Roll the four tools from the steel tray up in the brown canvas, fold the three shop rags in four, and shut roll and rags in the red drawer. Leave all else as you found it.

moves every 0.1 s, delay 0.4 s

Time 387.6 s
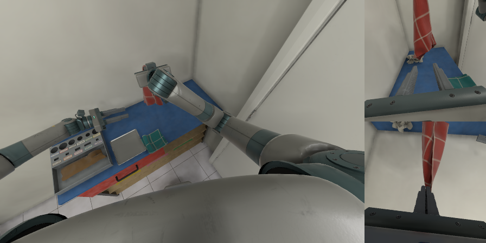C558 R459597382461541583410500457002e549625323 L418657363580528553556498417047e350596253 E488558

R501499499498502505500
R502500500496504509500
R502501500494507513500
R502501500493508515500
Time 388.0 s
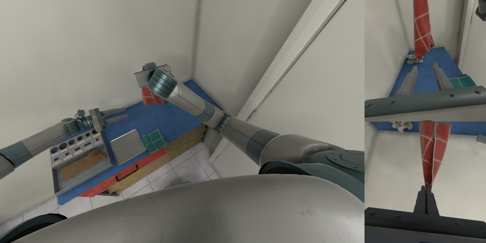C558 R459597382461541583410500457002e549625323 L418657363580528553556498417047e350596253 E488558

R501500500493508515500
R502501500492508515500e488509487
R502500501492508516500
R502501501492509516500
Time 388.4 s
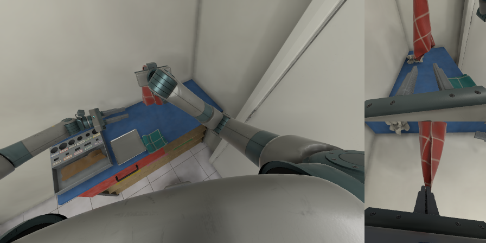C558 R459597382461541582408492461002e547627321 L418657363580528553556498417047e350596253 E488558

R502501501492509516500
R501501500493509515500
R502501500493509515500
R502501500493508515500
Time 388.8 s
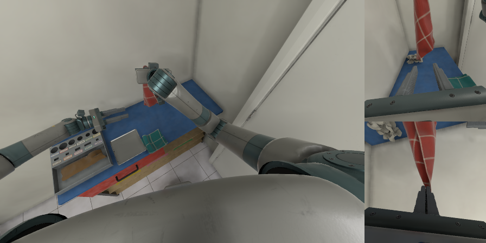C558 R459598383461542582408474470002e543630316 L418657363580528553556498417047e350596254 E488558

R503501501492508516500
R502501500492508516500
R502500500492509516500e484504487
R502501500492509515500
